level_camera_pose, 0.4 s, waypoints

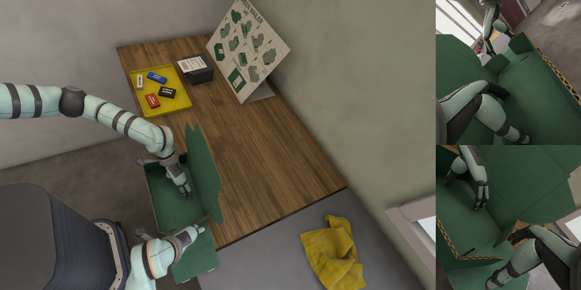R 9 730 107, 3 100 3, 82 -5 57, 77, tips 13 -5 105, 18 83 105, 3 84 105. L -35 763 281, 0 100 0, -71 0 70, 76, tips 12 5 104, 18 -84 105, 3 -83 105. Base. Camera 1557, 12 85 51, 99 -14 0
R502683277503600503582495557077t500500500i500500500m500500500 L491691320500600500429500570076t500500500i500500500m500500500 B500500500

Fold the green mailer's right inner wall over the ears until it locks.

R499686286504600504583495556077 L491693320500600500429500570076m500500501
